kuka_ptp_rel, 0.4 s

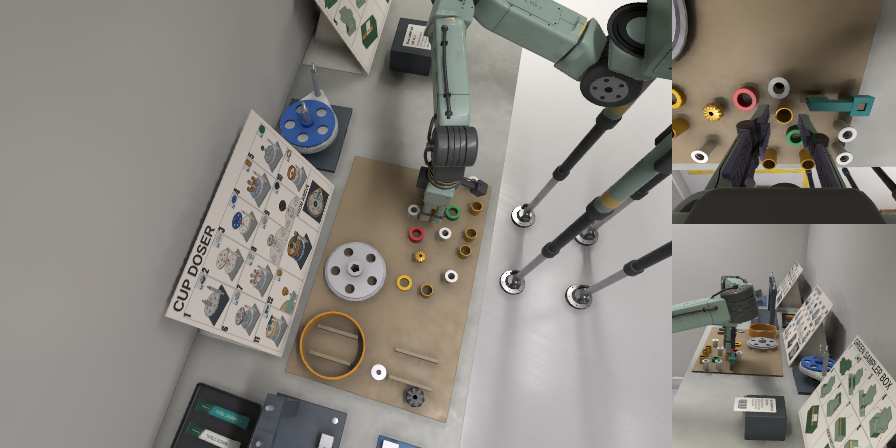R joints 12 107 -86 117 107 -86 105, 509 320 67, 0 0 -100, 0 -100 0, 37. Torso joints 605. Base. Camera 537 753 961, 17 -35 -92, -95 -29 -7

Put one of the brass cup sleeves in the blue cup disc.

PTP_REL {A1 -0.18, A2 -1.34, A3 -1.85, A4 0.82, A5 -2.09, A6 1.19, A7 0.63}
